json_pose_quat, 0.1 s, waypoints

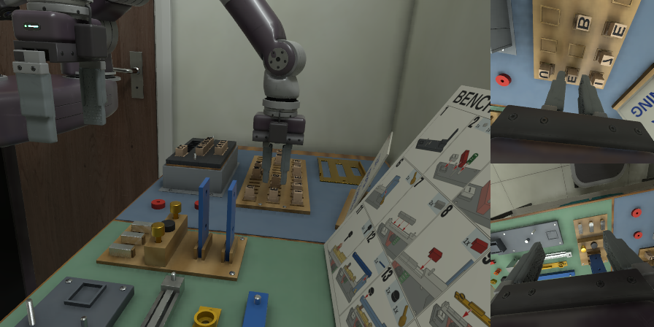R 281 -226 199, 0 0 -100, -1 100 0, 94. L 525 42 61, 0 0 -100, 100 1 0, 24. Base. Camera 551 -617 292, -12 95 -30, 99 15 5
{"right": {"position": [0.281, -0.226, 0.199], "rotation": [0.002, 0.004, -1.000, -0.001], "gripper": 0.094}, "left": {"position": [0.525, 0.042, 0.061], "rotation": [0.001, -0.704, -0.710, 0.002], "gripper": 0.024}, "base": [0.000, 0.000, 0.000]}

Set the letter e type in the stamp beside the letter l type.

{"right": {"position": [0.280, -0.226, 0.199], "rotation": [0.000, 0.000, -1.000, 0.000]}, "left": {"position": [0.527, 0.041, 0.043], "rotation": [0.000, -0.704, -0.710, 0.007]}}
